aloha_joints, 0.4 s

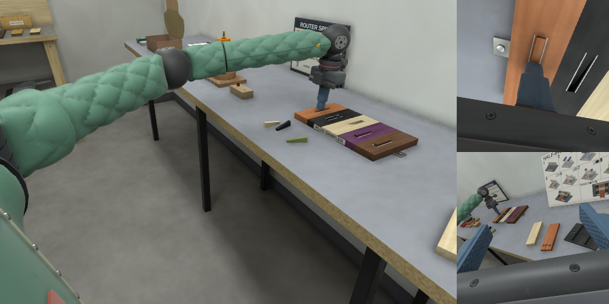R joints 14 46 44 132 -87 74 12, 537 -501 1113, 82 57 -7, 53 -80 -29, 110. L joints 90 37 -83 62 -92 101 21, 978 354 859, -8 1 -100, -8 -100 0, 0. Torso joints 459. Base. Camera 203 -282 1245, 46 73 -51, 84 -54 -1
[1.573, 0.638, -1.442, 1.086, -1.602, 1.756, 0.371, 0.00, 0.236, 0.800, 0.760, 2.309, -1.515, 1.292, 0.203, 1.00, 0.459, 0.000, 0.000, 0.000]

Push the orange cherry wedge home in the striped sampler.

[1.591, 0.656, -1.436, 1.122, -1.591, 1.784, 0.390, 0.24, 0.236, 0.800, 0.773, 2.313, -1.507, 1.297, 0.205, 1.00, 0.459, 0.000, 0.000, 0.000]
